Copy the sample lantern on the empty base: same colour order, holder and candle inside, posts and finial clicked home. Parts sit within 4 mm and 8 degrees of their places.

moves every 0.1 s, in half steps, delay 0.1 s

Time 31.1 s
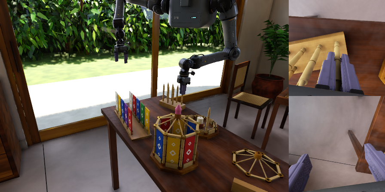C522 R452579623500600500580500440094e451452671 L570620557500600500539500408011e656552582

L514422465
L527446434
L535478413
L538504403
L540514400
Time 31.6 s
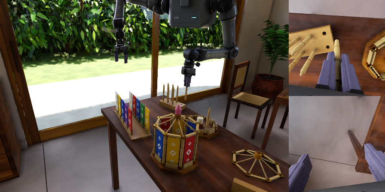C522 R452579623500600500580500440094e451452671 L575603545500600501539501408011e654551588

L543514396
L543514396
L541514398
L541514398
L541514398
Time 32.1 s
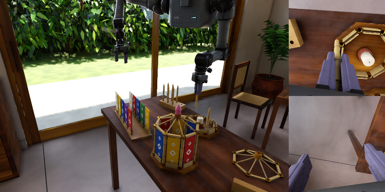C522 R452579623500600500580500440094e451452671 L586607517500600501539501408011e640554590

L541514398
L541514396
L541514396
L540514400
L535510417
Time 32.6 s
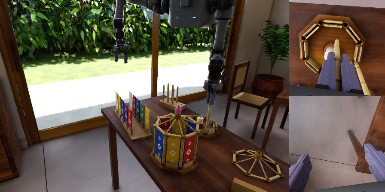C522 R452579623500600500580500440094e451452671 L598611489500600501539501408011e628556574

L524508438
L513504467
L503502488
hold
hold
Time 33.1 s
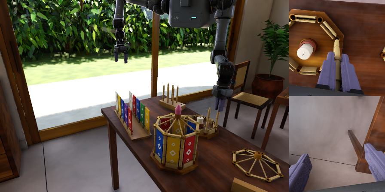C522 R452579623500600500580500440094e451452671 L603613475500600500539500408011e626556562

L500514500
L500528500
L500530500
L500524500
L500522500
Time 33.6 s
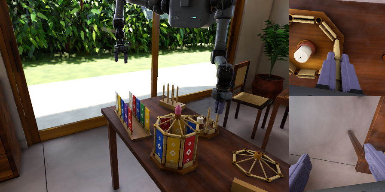C522 R452579623500600500580500440094e451452671 L603618475500600500539500408011e626555562

L500528502
L500536504
L504536504
hold
L502512502
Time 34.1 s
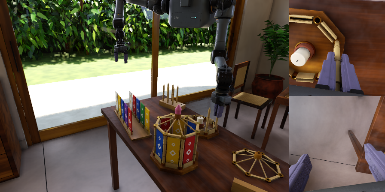C522 R452579623500600500580500440094e451452671 L603622475500600501539501408011e626555561

hold
hold
L502504502
L502496502
hold
hold
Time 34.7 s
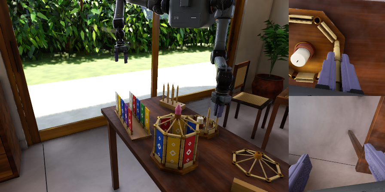C522 R452579624500600500580500440094e451452671 L603622475499600500539500408011e626556562

hold
hold
L502498498500500498514
L500500498
hold
L500500500
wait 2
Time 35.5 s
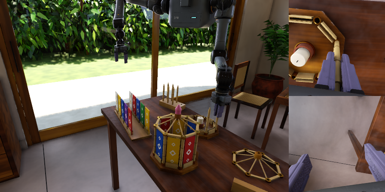C522 R452579623500600500580500440094e451452671 L603622475500600500539500408019e626555562

hold
hold
L500474500
L500444500
L500418500
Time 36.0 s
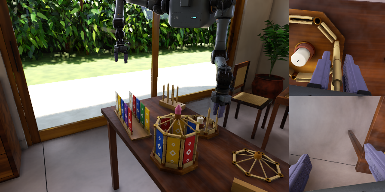C522 R452579624500600500580500440094e451452671 L603620475500600500539500408025e626555562

L500404504502502500504
L490406519502506500500
L476420538500510500500
L459458566500512500500
L449494585502514500500
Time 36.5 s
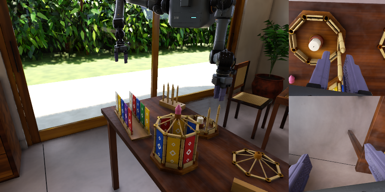C522 R452579623500600500580500440094e451452671 L601596479500600499535499406029e624556565

L444512595502516500500
L444514593500518500500e528500557
L445512591500518500500e533498550
L445512591502516500500e530496541
L443514591502516500500
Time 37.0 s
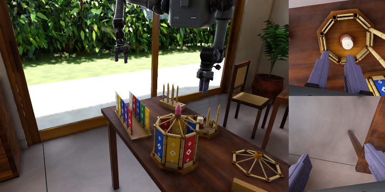C522 R452579623500600500580500440094e451452671 L586597504500600499520499402029e631556581

L445514591500516502500
L445512591500516502500
L445512591502516500500
L443512589502516500500
L445512591502516500500
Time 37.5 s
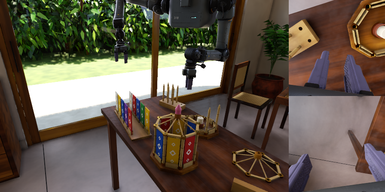C522 R452579623500600500580500440094e451452671 L570600529500600500505500400029e640555586

L445512591500516502500
L445512587500516502500
L454512574502514500500
L464508555502510500500
L479504530500506500500
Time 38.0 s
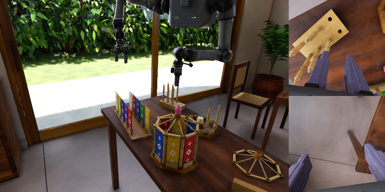C522 R452579623500600500580500440094e451452671 L556604553500600500490500400029e641555581

hold
hold
hold
L500524498
L502550498
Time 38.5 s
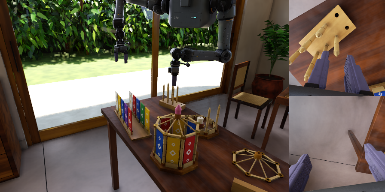C522 R452579623500600500580500440094e451452671 L553604557500600500488500401029e640555580

L502568498
L500574500
L498560500
L500540500500500502471
L502524500
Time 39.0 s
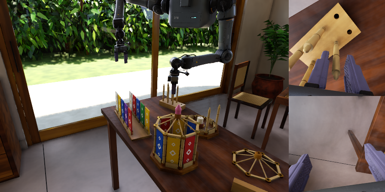C522 R452579623500600500580500440094e451452671 L553621556501600500488500401029e640556577

L502514500
hold
hold
L500500500
hold
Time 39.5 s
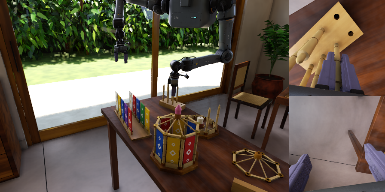C522 R452579623500600500580500440094e451452671 L553625556500600500488500401012e641556576

hold
hold
L500482498
L500462498
L500436498500500500500
L501416490
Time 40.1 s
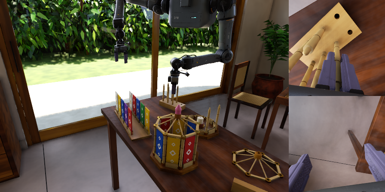C522 R452579623500600500580500440094e451452671 L553619556499600500488500401011e641555577

L506428460500496498500
L513454429500492498500
L517482407500492500500
L520502400500492500500
L520510398498490500500
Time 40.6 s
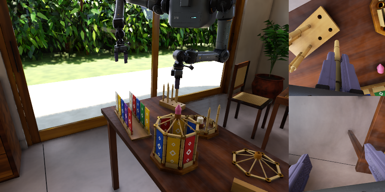C522 R452579623500600500580500440094e451452671 L557606540499600501493501400011e637556582

L518510397498490500500
L521510396498492500500
L519510395500492500500
L519510395498490500500
L519510395498490500500
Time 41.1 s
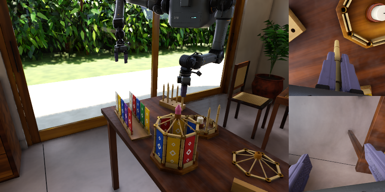C522 R452579623500600500580500440094e451452671 L562609511500600501502501400011e627556576

L521510396498492500500
L520510398500492500500
L520510398500490500500
L518510399498492500500
L517510415498494500500
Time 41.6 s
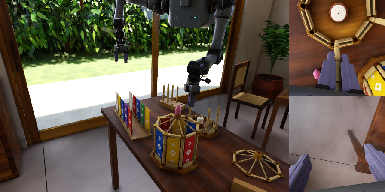C522 R452579623500600500580500440094e451452671 L568612482499600501510501401011e618554560

L512506437498494500500
L507504469
hold
L500500500
hold
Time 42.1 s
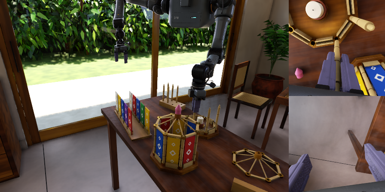C522 R452579623500600500580500440094e451452671 L570613471500600500513500401011e616552549

L500502500
L502516504
L502528504
L500530502
L500524500
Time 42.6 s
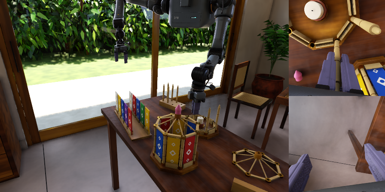C522 R452579623500600500580500440094e451452671 L570617472500600500513500401011e616552549

L500522500
L500522500
L500518500
L500516500
L500516502
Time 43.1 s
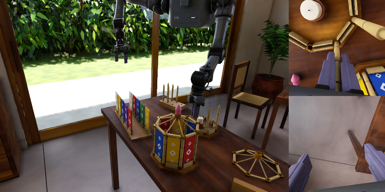C522 R453579623500600500580500440094e451451671 L570622471500600500513500401011e616551548

hold
hold
L502506502
L502498502
L500494502
hold
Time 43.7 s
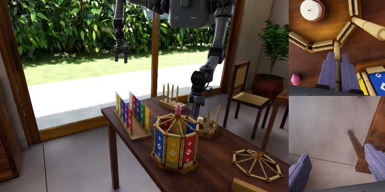C522 R452579623500600500580500440094e451452671 L570622472499600500513500401011e616551548

L500496500
hold
L500496498502500498514
L500498500
L500500500500500500500
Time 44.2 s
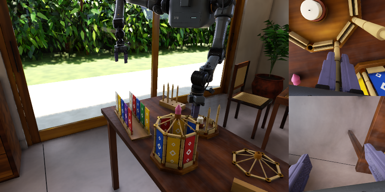C522 R452579624500600500580500440094e451452671 L570622472500600500513500401011e616551548

L502500500
hold
L500502500
hold
hold
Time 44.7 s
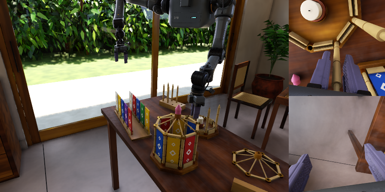C522 R452579623500600500580500440094e451452671 L570622472500600500513500401025e616551548

hold
L500474500
L500446500
L500422500
L499408506500500500504
L497414528500502500500
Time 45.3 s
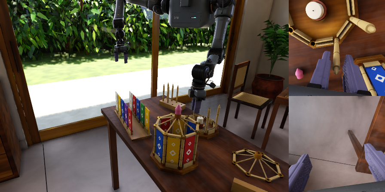C522 R452579623500600500580500440094e451452671 L570611471499600500513500401025e615552550

L497434554502506498500
L494468582502508498500
L492496598500508500500
L491510606502508500500
L491512606502508498500
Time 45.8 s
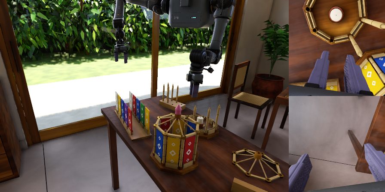C522 R452579623500600500580500440094e451452671 L569597488499600499508499400029e617555564

L490510603500508500500
L492510604500508500500
L492510604502508500500
L492510602502508500500
L492510602502508500500
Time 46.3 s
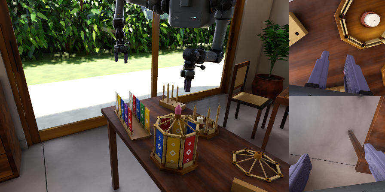C522 R452579623500600500580500440094e451452671 L566599517500600500501500400029e628556581

L492510602502508500500
L492510602500508500500
L492510604500508500500
L492510602502508500500
L490510599502508500500
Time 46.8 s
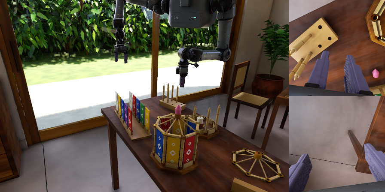C522 R452579623500600500580500440094e451452671 L564602546500600499493499400029e643554587

L492508582500506500500
L494506560500506500500
L497504532
hold
hold
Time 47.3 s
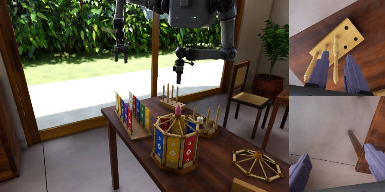C522 R452579623500600500580500440094e451452671 L562604565500600499487499401029e650553583

hold
L498524498
L498550498
L498568498
L500576498
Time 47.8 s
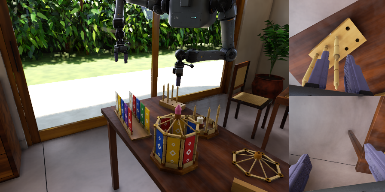C522 R452579623500600500580500440094e451452671 L562609565500600500487500401029e650553581

L500560498
L500538500502500502471
L500524500
L500514502
L500506500
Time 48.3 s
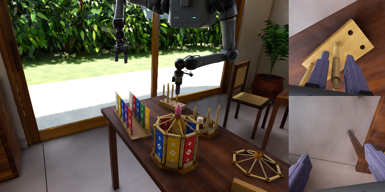C522 R452579623500600500580500440094e451452671 L562624565500600501487500401029e650554577

hold
hold
hold
hold
L500484498
L500464498
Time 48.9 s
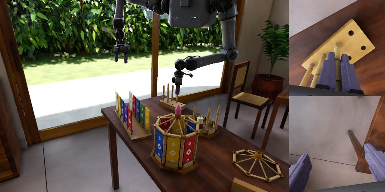C522 R452579623500600500580500440094e451452671 L562624565500600501487501401011e650554577

L500436498498498500500
L505416492498496500500
L521426468500488500500
L538452442500478498500
L550482423500474498500
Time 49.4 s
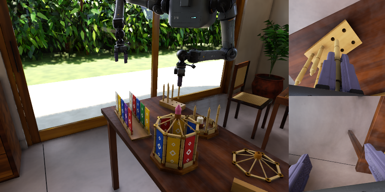C522 R452579623500600500580500440094e451452671 L565607560499600500494500400011e652553584

L553502413500472500500
L555510411500472500500
L555512409498474500500
L557512409498474500500
L557512411498472500500
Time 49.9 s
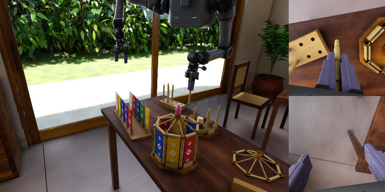C522 R452579623500600500580500440094e451452671 L580607536499600501519501402011e648551596

L557512411498472498500
L557512409498474498500
L556510407498474500500
L555510411500472500500
L555512411500472500500
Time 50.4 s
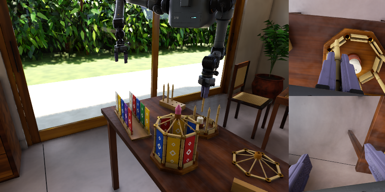C522 R452579623500600500580500440094e451452671 L596610512499600500544501410011e636554595

L555512411498474500500
L546510426498480500500
L534508445498484498500
L517504470
L505500488500496500500
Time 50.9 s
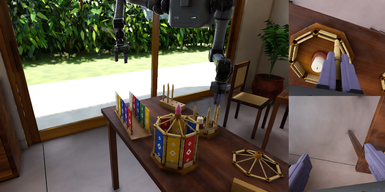C522 R452579623500600500580500440094e451452671 L608613493500600500561500421011e629556582

hold
hold
L500514500
L500530502
L500532502
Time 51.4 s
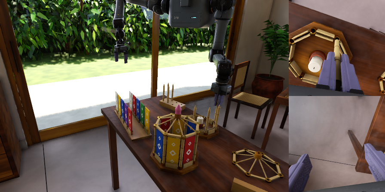C522 R452579623500600500580500440094e451452671 L609615492499600500562500421011e629556580

L500526500
L500522500
L500520502
L500518502
L500518502
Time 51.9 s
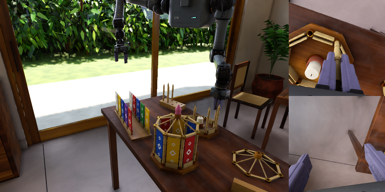C522 R452579623500600500580500440094e451452671 L609621492499600500562500421011e630556580

L500518502
hold
hold
L500506502
L500498504
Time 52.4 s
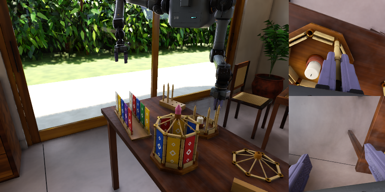C522 R452579623500600500580500440094e451452671 L609621492500600500562500421011e630556580

L500496502
hold
hold
hold
L500498500500502500514
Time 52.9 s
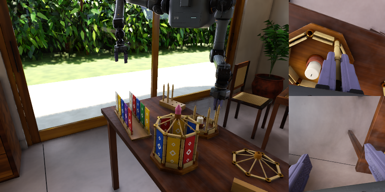C522 R452579623500600500580500440094e451452671 L609621493500600500562500421011e630556580

L500500500
L500500498
hold
hold
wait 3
L500476500
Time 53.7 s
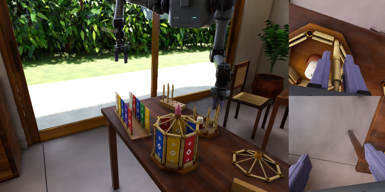C522 R452579623500600500580500440094e451452671 L609621492499600500561500421025e630556580

L500446500
L500420502
L497408506500500500504
L482414522500506500500
L462434542502512500500
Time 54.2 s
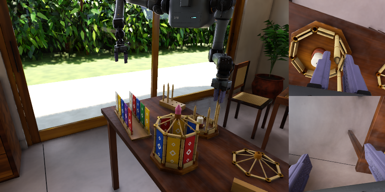C522 R452579623500600500580500440094e451452671 L608605493499600499561500421025e628556582

L445470563502514500500
L434498574500516500500
L431510582502516500500e547492531
L430510579502516500500e555494516
L430510577500516500500e556494502
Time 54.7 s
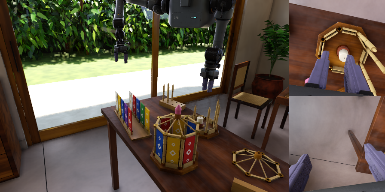C522 R452579624500600500580500440094e451451671 L593597510499600500550500413029e634555590

L430510579500516500500e550496487
L432512580502516500500e538498480
L430512579502516502500
L430510579500516502500
L430510579500516500500
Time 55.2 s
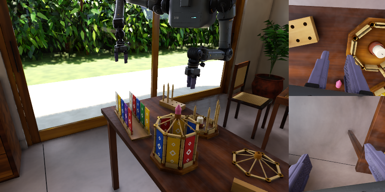C522 R452579623500600500580500440094e451452671 L574600531500600500536500407029e646554586

L430510577502516500500
L428510579502516500500
L430510579502516500500
L434510576500516500500
L443508565500514502500
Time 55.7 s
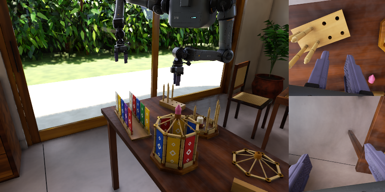C522 R452579623500600500580500440094e451452671 L555603553500600500521500402029e641555578

L457506548502510502500
L477504526502506500500
L491502507
hold
hold
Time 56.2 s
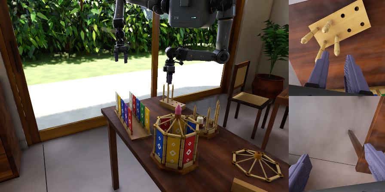C522 R452579623500600500580500440094e451452671 L545604564500600500513500401029e635556575

L500524500
L500550498
L502568498
L502576500
L500562500
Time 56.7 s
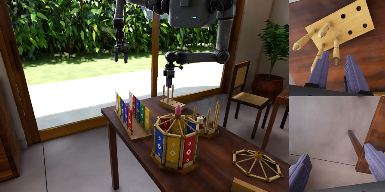C522 R452579623500600500580500440094e451452671 L545614564500600500513500401029e635556575

L500540500500500502471
L500522500
L502514500
hold
hold
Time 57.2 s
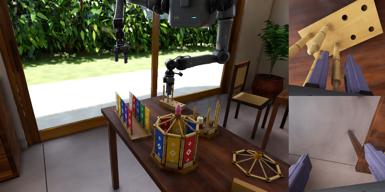C522 R452579623500600500580500440094e451452671 L545624564500600500513500401029e635556575

hold
hold
hold
hold
L500482500
L500460500
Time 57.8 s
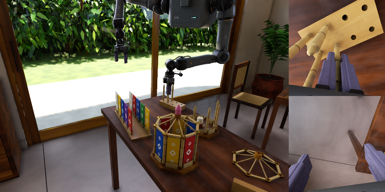C522 R452579623500600500580500440094e451452671 L545624564499600500513500401011e635556575

L500432498
L501412492500496498500
L508422463500486498500
L513448429500476500500
L520480405500470500500
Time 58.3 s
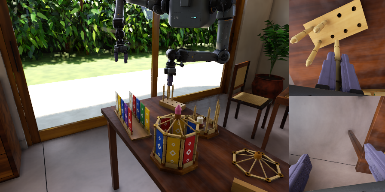C522 R452579624500600500580500440094e451452671 L546605558499600500520500402011e636556576

L521504396500468500500
L521514394498468500500
L521516392498470500500
L521516390498470500500
L523516392500470500500
